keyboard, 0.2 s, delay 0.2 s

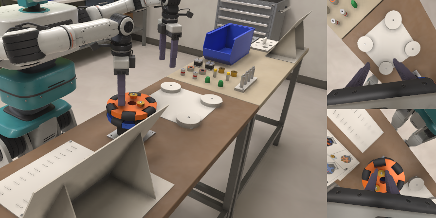R -116 503 967, 0 100 0, -11 0 99, 26. L 43 468 1285, 0 100 0, 45 0 -90, 87. Base. Camera 1520, 3 48 88, 100 -6 0

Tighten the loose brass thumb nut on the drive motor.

R> e23 x12
